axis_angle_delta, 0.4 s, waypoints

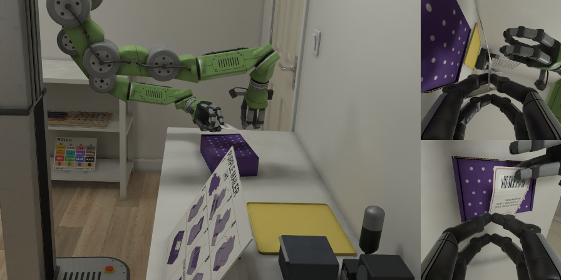R 633 -73 173, -4 34 -94, -10 93 34, 0, tips 19 -5 146, 18 8 146, -18 6 146, -18 -6 146. L 527 -27 157, 40 -91 -8, 22 1 98, 0, tips 18 3 145, 18 -6 146, -18 -5 145, -18 4 145. Base. Camera 305 -1625 689, 12 93 -34, 99 -11 5

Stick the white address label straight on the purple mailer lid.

right position: -0.2 0.6 -1.1; rotation: 1.00 0.01 0.00 2.4; thumb: 0.0 0.3 -0.1; index: 0.0 -0.4 -0.2; middle: 0.0 -0.6 -0.2; ring: 0.0 0.5 -0.2
left position: 0.9 0.1 -1.1; rotation: 0.04 1.00 0.00 13.1; thumb: 0.0 -3.0 -2.1; index: 0.0 4.4 -3.8; middle: 0.0 4.1 -3.4; ring: 0.0 -4.2 -3.6
base: 0.0 0.0 0.0
